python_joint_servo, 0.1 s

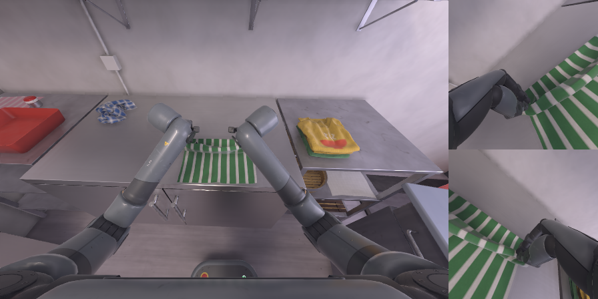R joints 26 15 -29 111 3 -96 41, 580 -101 92, 0 0 -100, 100 -6 0, 0, tips 16 39 124, 23 47 123, 6 51 125, -13 48 121. L joints 23 23 -23 114 13 -92 32, 587 154 96, 0 1 -100, -100 5 0, 0, tips 14 -42 122, 24 -51 125, 6 -55 124, -13 -48 121. Torso joints 672. Base. Head 0 49. Camera 129 0 555, 66 0 -75, 0 -100 0
right.servo_j([0.449, 0.267, -0.501, 1.934, 0.047, -1.670, 0.716])
right.gripper.move(0.000)
right.move_thumb(0.016, 0.039, 0.124)
right.move_index(0.023, 0.047, 0.123)
right.move_middle(0.006, 0.051, 0.125)
right.move_ring(-0.013, 0.048, 0.121)
left.servo_j([0.410, 0.396, -0.393, 1.987, 0.225, -1.600, 0.559])
left.gripper.move(0.000)
left.move_thumb(0.014, -0.042, 0.122)
left.move_index(0.024, -0.051, 0.125)
left.move_middle(0.006, -0.055, 0.124)
left.move_ring(-0.013, -0.048, 0.121)
torso.move(0.672)
base.move(0.000, 0.000, 0.000)
head.move(0.000, 0.849)

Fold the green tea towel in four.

right.servo_j([0.365, 0.276, -0.538, 1.987, 0.005, -1.648, 0.734])
right.move_thumb(0.022, 0.075, 0.105)
right.move_index(0.022, 0.029, 0.114)
right.move_middle(0.006, 0.039, 0.119)
right.move_ring(-0.012, 0.048, 0.121)
left.servo_j([0.313, 0.405, -0.417, 2.052, 0.185, -1.573, 0.571])
left.move_thumb(0.021, -0.072, 0.106)
left.move_index(0.022, -0.029, 0.114)
left.move_middle(0.006, -0.046, 0.120)
head.move(-0.002, 0.849)
